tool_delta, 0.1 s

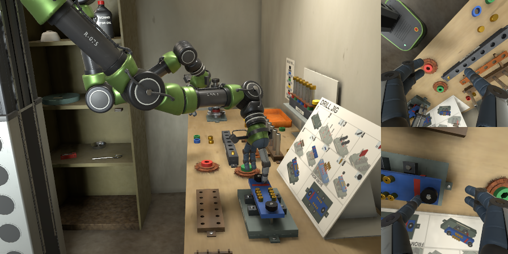R 186 450 996, 0 100 0, -25 0 97, 82, tips 0 -52 146, 12 47 146, -12 47 146. L 30 331 1337, 0 100 0, 75 0 66, 78, tips 0 48 146, 12 -47 147, -12 -47 147. Base. Camera 531, -1 29 96, 100 4 0

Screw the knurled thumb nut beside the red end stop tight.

R507494499500500502501t500500500i500500500m500500500 L501497499500500500501t500500500m500500500 B499500500
